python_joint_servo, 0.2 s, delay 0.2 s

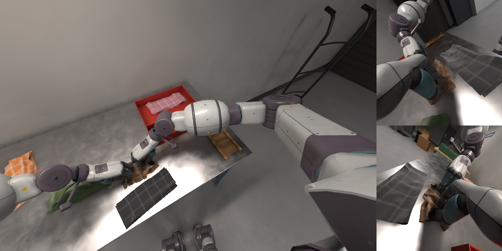R joints 76 32 -90 110 83 -45 -36, 451 125 20, -4 13 -99, -25 96 13, 0, tips 22 54 150, 29 73 154, 6 72 153. L joints 95 78 -120 126 -82 19 130, 400 227 21, 3 -14 -99, -25 96 -14, 0, tips 22 -52 150, 29 -72 153, 6 -72 153. Torso joints 511. Base. Head -14 54. Camera 164 -18 672, 56 -14 -81, -25 -97 0
right.servo_j([1.326, 0.556, -1.570, 1.924, 1.440, -0.779, -0.627])
right.gripper.move(0.000)
right.move_thumb(0.022, 0.054, 0.150)
right.move_index(0.029, 0.073, 0.154)
right.move_middle(0.006, 0.072, 0.153)
left.servo_j([1.656, 1.354, -2.099, 2.206, -1.423, 0.327, 2.266])
left.gripper.move(0.000)
left.move_thumb(0.022, -0.052, 0.150)
left.move_index(0.029, -0.072, 0.153)
left.move_middle(0.006, -0.072, 0.153)
torso.move(0.511)
base.move(0.000, 0.000, 0.000)
head.move(-0.250, 0.951)

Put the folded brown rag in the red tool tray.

right.servo_j([1.326, 0.558, -1.569, 1.927, 1.441, -0.780, -0.627])
right.move_thumb(0.026, 0.076, 0.140)
right.move_index(0.029, 0.053, 0.146)
right.move_middle(0.006, 0.063, 0.150)
left.servo_j([1.658, 1.358, -2.097, 2.210, -1.422, 0.331, 2.266])
left.move_thumb(0.025, -0.075, 0.140)
left.move_index(0.030, -0.054, 0.146)
left.move_middle(0.006, -0.064, 0.150)
head.move(-0.248, 0.951)
